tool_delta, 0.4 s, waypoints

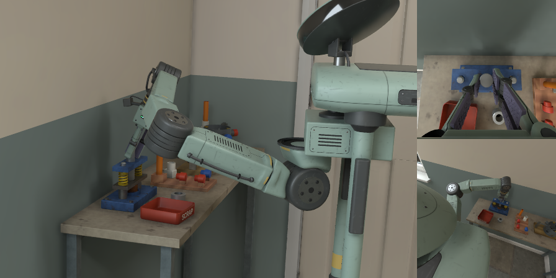R -205 448 1976, -39 91 11, 26 0 97, 24. Base. Camera 600, 1 20 98, 100 -4 0

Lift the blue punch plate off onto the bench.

R527482432500501500476 B500500500
